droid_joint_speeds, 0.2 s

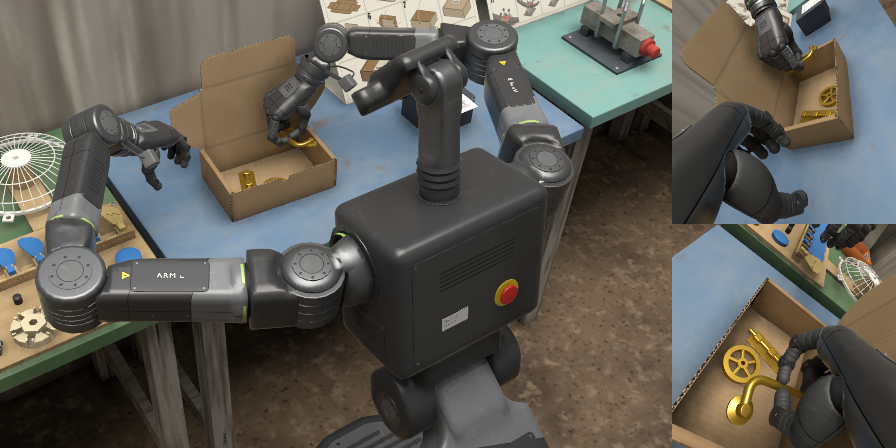R joints 108 29 -97 82 120 -57 -40, 549 -27 90, 0 0 -100, 7 100 0, 0, tips 18 37 107, 23 54 108, 6 45 63, -10 43 56, -22 42 51. L joints 108 66 -88 98 125 -61 -43, 512 243 153, 7 -17 -98, -35 92 -18, 50, tips 15 -14 124, 21 -79 125, 4 -80 126, -12 -79 122, -27 -82 109. Torso joints 172. Base. Camera -655 684 1211, 59 -41 -69, -55 -84 3

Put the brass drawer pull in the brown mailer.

[-0.23, 0.00, -0.08, 0.01, -0.12, 0.20, -0.08, 1.00, 0.000, 0.000, 0.000, 0.000, 0.000, 0.000, 0.000, 0.000, 0.000, 0.000, 0.000, 0.000, 0.000, 0.000, 0.000, -0.01, 0.00, 0.00, 0.00, 0.00, 0.00, 0.00, 0.48, 0.000, 0.000, 0.000, 0.000, 0.000, 0.000, 0.000, 0.000, 0.000, 0.000, 0.000, 0.000, 0.000, 0.000, 0.000, 0.002, 0.000, 0.000, 0.00]
